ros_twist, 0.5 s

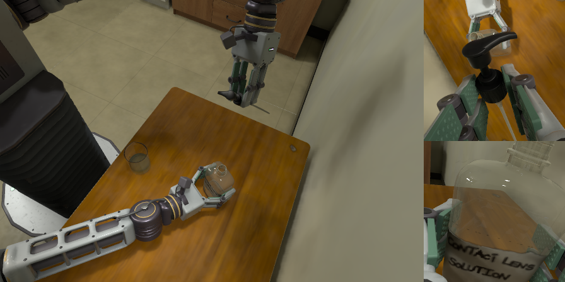R 757 107 843, 49 84 -25, 87 -50 0, 80. L 732 237 1079, 12 -40 -91, -92 31 -26, 28. Camera 802 -172 1524, -16 50 -85, 90 43 8

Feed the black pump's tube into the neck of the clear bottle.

right_twist: {linear: {x: 0.000, y: 0.000, z: 0.000}, angular: {x: 0.00, y: 0.00, z: 0.00}}
right_gripper: {position: 0.074}
left_twist: {linear: {x: 0.006, y: -0.075, z: 0.099}, angular: {x: -0.58, y: 0.19, z: 0.33}}
left_gripper: {position: 0.001}
